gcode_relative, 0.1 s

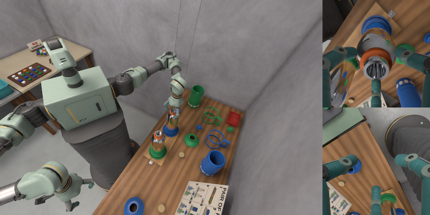R 400 -149 296, 0 0 -100, -88 48 0, 68, tips 0 -42 147, 36 21 147, -36 21 147. L 206 468 258, 0 0 -100, -21 98 0, 67, tips 0 42 147, 36 -21 147, -36 -21 147. Base. Camera 659 67 1025, -53 35 -78, 50 86 4

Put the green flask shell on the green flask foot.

T1 G91 G1 X0.0 Y0.0 Z0.0 A0.0 B0.0 C0.0 S67.6
T2 G91 G1 X-0.2 Y0.8 Z14.5 A0.2 B0.5 C0.5 S78.3
T2 M100 (thumb) 0.0 7.9 0.0
T2 M100 (index) 6.8 -3.8 0.0
T2 M100 (middle) -5.9 -3.5 0.0
